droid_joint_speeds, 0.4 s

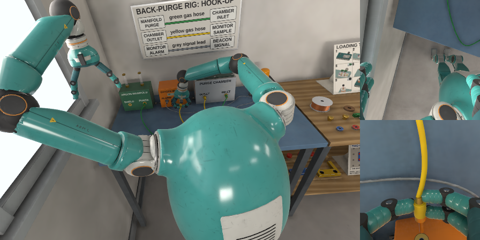R joints 109 36 -97 75 96 -61 -12, 593 -22 39, 21 11 -97, 26 95 16, 7, tips 0 -14 128, 12 9 129, -12 13 130. L joints 29 135 23 98 -37 112 -58, 280 338 426, 0 0 -100, 0 -100 0, 126, tips 0 75 145, 12 -74 147, -12 -74 147. Torso joints 457. Base. Camera -378 199 723, 77 -16 -62, -29 -95 -10

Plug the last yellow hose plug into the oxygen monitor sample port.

[-0.03, -0.04, 0.03, -0.16, 0.03, -0.03, -0.10, 1.00, 0.000, 0.000, 0.000, 0.000, 0.000, 0.000, 0.000, 0.000, 0.000, 0.00, 0.00, 0.00, 0.00, 0.00, 0.00, 0.00, 0.00, 0.000, 0.000, 0.000, 0.000, 0.000, 0.000, 0.000, 0.000, 0.000, 0.000, 0.000, 0.000, 0.000]
